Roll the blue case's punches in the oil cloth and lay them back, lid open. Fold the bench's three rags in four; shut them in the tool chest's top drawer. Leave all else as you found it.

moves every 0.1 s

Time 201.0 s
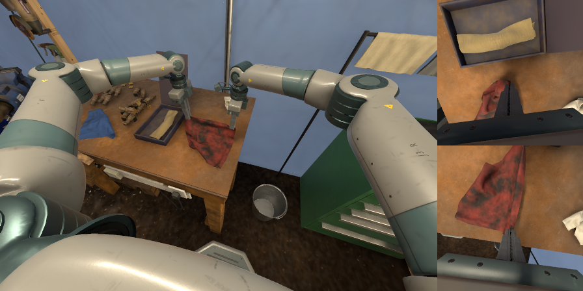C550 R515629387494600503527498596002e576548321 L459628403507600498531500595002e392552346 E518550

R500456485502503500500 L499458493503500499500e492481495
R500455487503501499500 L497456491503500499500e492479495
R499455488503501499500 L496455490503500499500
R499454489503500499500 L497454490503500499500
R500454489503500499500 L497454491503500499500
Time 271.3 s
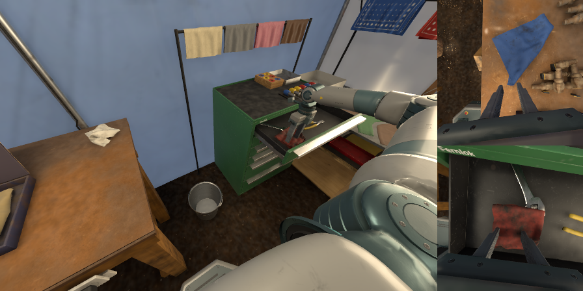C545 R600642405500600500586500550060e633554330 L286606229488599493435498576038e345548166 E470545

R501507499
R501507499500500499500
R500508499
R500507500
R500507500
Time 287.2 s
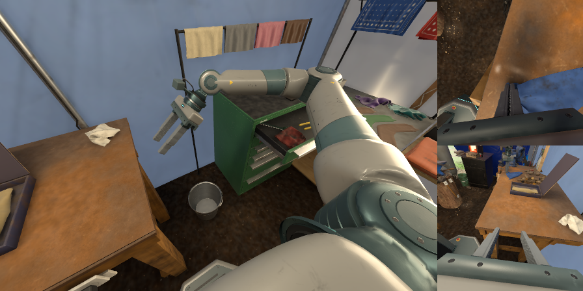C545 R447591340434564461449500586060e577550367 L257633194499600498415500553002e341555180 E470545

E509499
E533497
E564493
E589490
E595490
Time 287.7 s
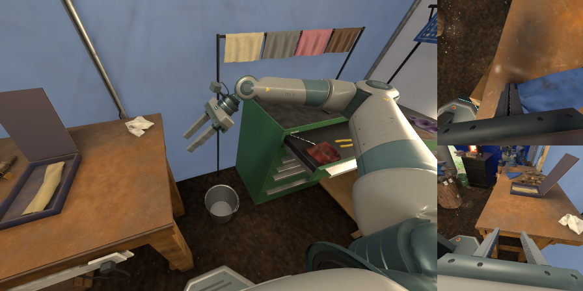C544 R477591349426564479473500596060e609551343 L256634256498600498431500573002e334556221 E485543

E577492
hold
hold
hold
hold
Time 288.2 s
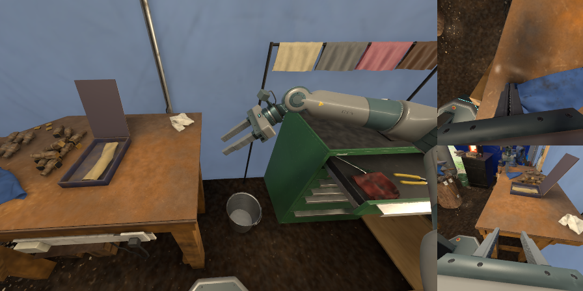C542 R503592351423564495494500600060e631551317 L267634307498600499448500586002e336556256 E497542

hold
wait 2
L502492500501500501500
L503486502
L503476504502501502500
L504468505502501503500
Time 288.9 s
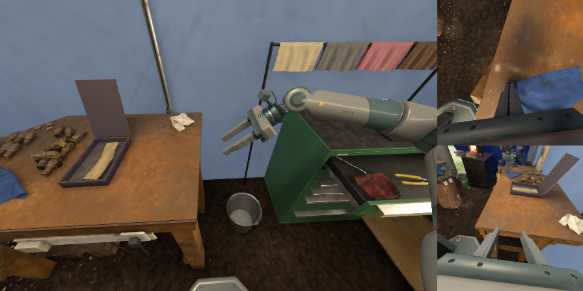C542 R503592351423564496494500600060e631551316 L267631308497600500449499586002e335555254 E497542

L505462507502502503500
L506459507503502504500
L507457508503502504500
L508454509503502505500
L510451510502503505500
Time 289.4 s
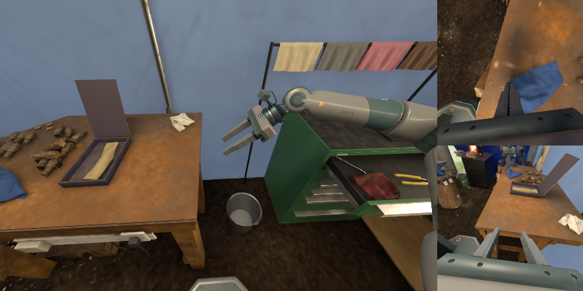C542 R503592351423564496494500600060e631551316 L269615312492600504451493587002e334551248 E497542

L511448512502504506500
L512447512502504506500
L512446511502504506500
L513446511502504506500
L513446511502504506500
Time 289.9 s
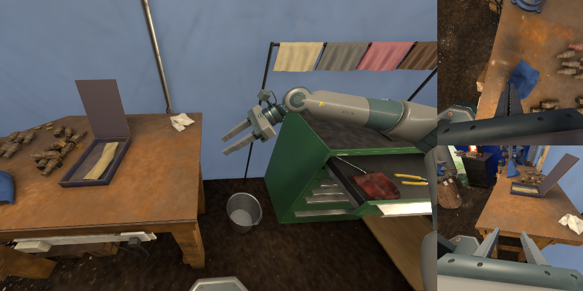C542 R503592351423564496494500600060e631551316 L273595317484598507457487589002e333547245 E497542

L514446511502504506500
L516446510502504506500
L520448508502504505500
L524449505503504504500
L527450503503505503500
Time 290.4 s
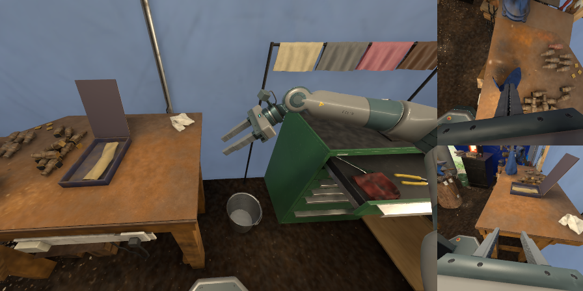C542 R503592351423564496494500600060e631551316 L280575320478597511463481591002e334544245 E497542

L529451501503505502500e501488499
L531452501503506502500
L532452501503506502500
L532452500503506502500
L532452500503506502500
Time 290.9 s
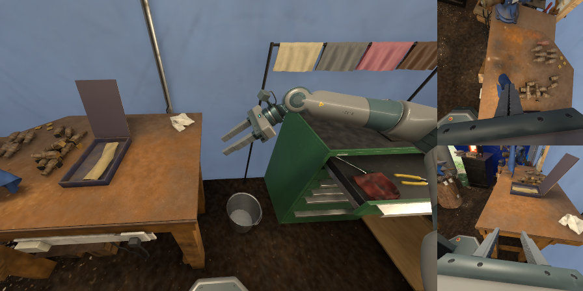C542 R503592351423564496494500600060e631551316 L290559321476596516470477592002e334540244 E497542

L531455500503505502500
L530457501503505502500e503482504
L523468500e503483501
L515479499
L508490498501501500500
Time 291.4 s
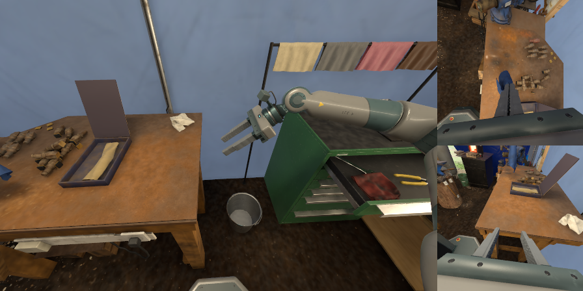C542 R503592351423564496494500600060e631551316 L300545322475595521476473593002e335535244 E497542

hold
hold
hold
hold
L515492500501502500500e501494499
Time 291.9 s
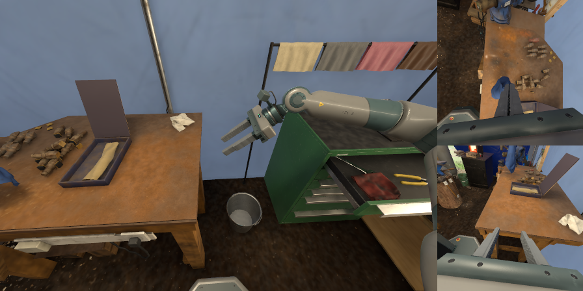C542 R503592351423564496494500600060e631551316 L301544322475594521476473593002e335534244 E497542

L529487502501504500500e502489496
L544485503502505499500e502488494
L552487504502505498500e502488495
L556491504502506497500e501492497
L557494504501506496500e501494499
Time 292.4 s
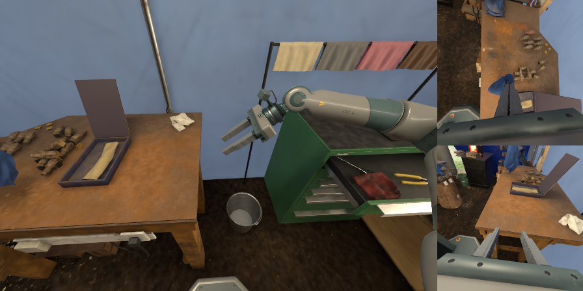C542 R503591351423564496494500600060e631551316 L317539324477594525482471594002e335531242 E497542

L557495504501506496500e501495502
L558496504501506496500e502493503
L558495505502506496500
L559495505502506496500
L558495505502506496500
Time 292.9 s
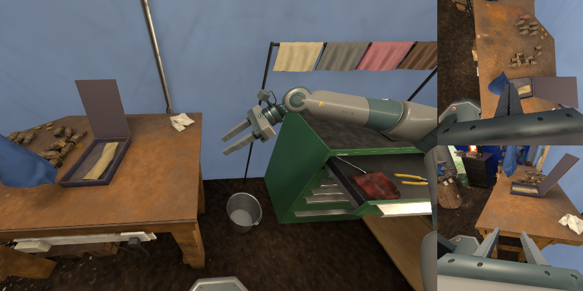C542 R503592351423564496494500600060e631551316 L339538326483594529488469594002e336529242 E497542

L557495505501505496500
L555497506501505496500
L553498507
L552500507500503497500e506486512
L550500508500503497500e507484513
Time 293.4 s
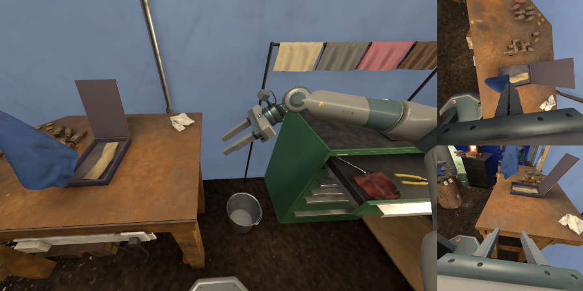C542 R503591351423564496494500600060e631551316 L359538329488595530491469595002e337525246 E497542

L550501508500503497500
L549501509500502497500
L549502509500502497500
L549501509500502497500
L548501509501502497500
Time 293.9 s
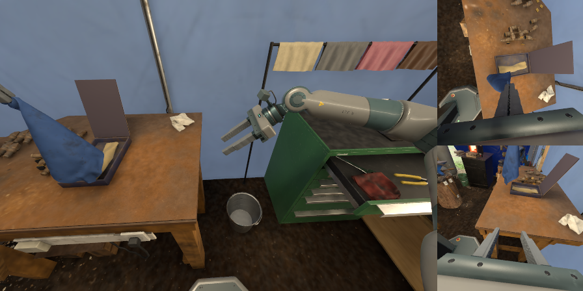C542 R503591351423564496494500600060e631551316 L375538333492595530492469595002e340519252 E497542

L549501508501502497500e511483518
L548501509501502497500e512482518
L547502508500502497500e513482519
L541501507500502497500e512485518
L534501505500502497500
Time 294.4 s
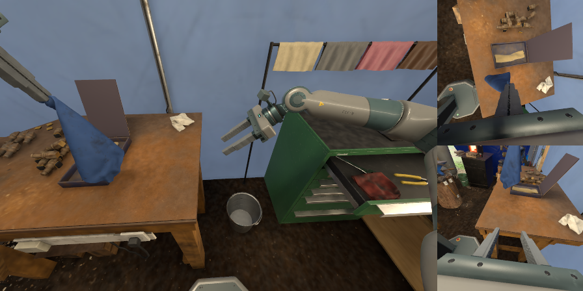C542 R503591351423564496494500600060e630551316 L394539337496595531494469595002e344512259 E497542

L522500503
hold
hold
hold
hold
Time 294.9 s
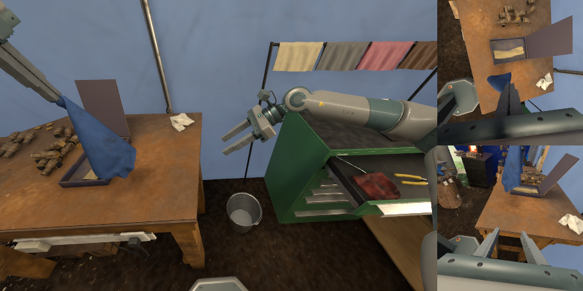C542 R503591351423564496494500600060e631551316 L398540338498595531494469595002e346511261 E497542

hold
hold
hold
hold
hold
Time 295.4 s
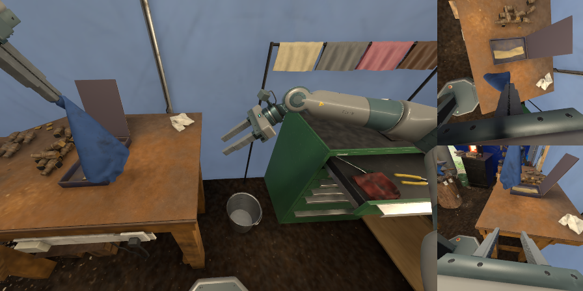C542 R503592351423564496494500600060e631551316 L398540338498595531494469595002e346511261 E497542

hold
hold
hold
hold
hold
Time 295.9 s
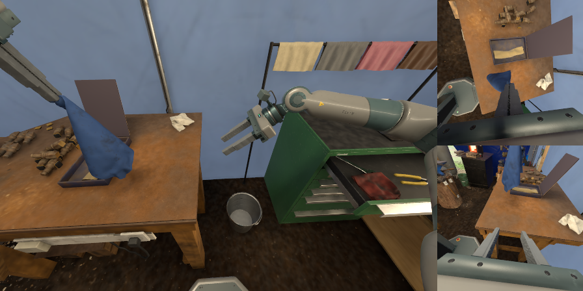C542 R503592351423564496494500600060e631551316 L398540338498595531494469595002e346511261 E497542

hold
hold
hold
hold
hold
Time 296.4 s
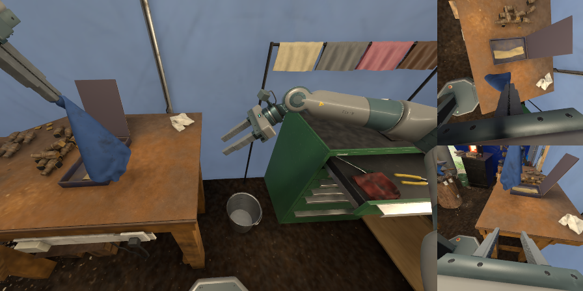C542 R503592351423564496494500600060e631551316 L398540338498595531494469595002e346511261 E497542

hold
hold
hold
hold
hold
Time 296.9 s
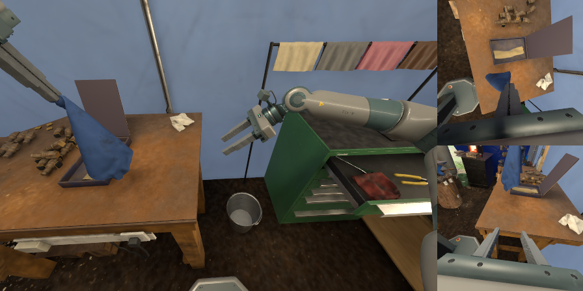C542 R503592351423564496494500600060e631551316 L398540338498595531494469595002e346511261 E497542

hold
hold
hold
hold
hold
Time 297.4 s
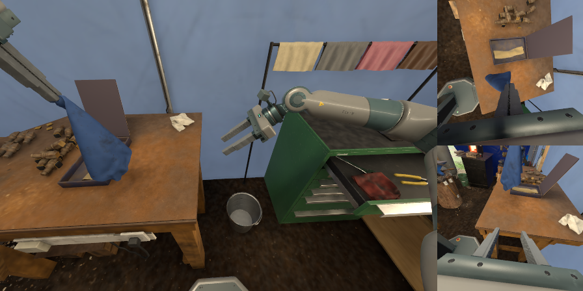C542 R503592351423564496494500600060e631551316 L398540338498595531494469595002e346511261 E497542

hold
hold
hold
hold
hold
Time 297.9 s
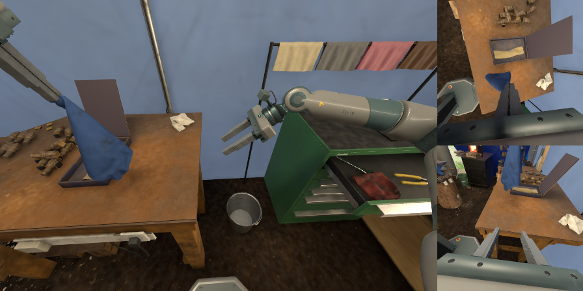C542 R503592351423564496494500600060e631551316 L398540338498595531494469595002e346511261 E497542

hold
hold
hold
hold
hold
